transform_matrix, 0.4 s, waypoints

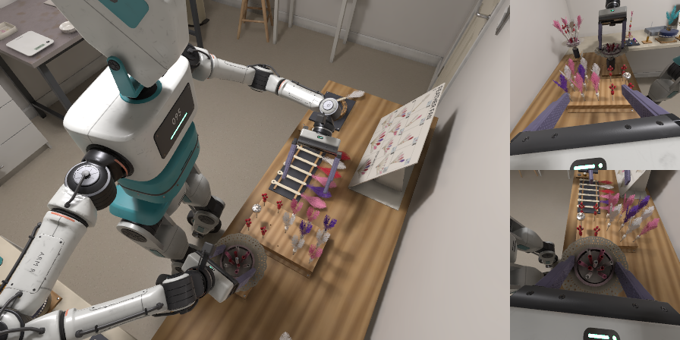R 372 -226 146, 22 60 -77, 93 -36 0, 99. L 505 76 164, -9 -88 -47, -99 10 0, 128. Base. Camera 516 -488 1006, -18 55 -82, 96 29 -1
right matrix: 0.275 0.935 0.225 0.372 0.716 -0.355 0.601 -0.226 0.642 -0.005 -0.767 0.146; gripper: 0.099
left matrix: -0.043 -0.995 -0.091 0.505 -0.468 0.101 -0.878 0.076 0.882 0.005 -0.470 0.164; gripper: 0.128
base: 0.000 0.000 0.000

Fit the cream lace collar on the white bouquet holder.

right matrix: 0.270 0.935 0.232 0.372 0.715 -0.356 0.602 -0.225 0.645 0.003 -0.764 0.144; gripper: 0.097
left matrix: -0.043 -0.995 -0.091 0.505 -0.468 0.101 -0.878 0.075 0.883 0.005 -0.470 0.164
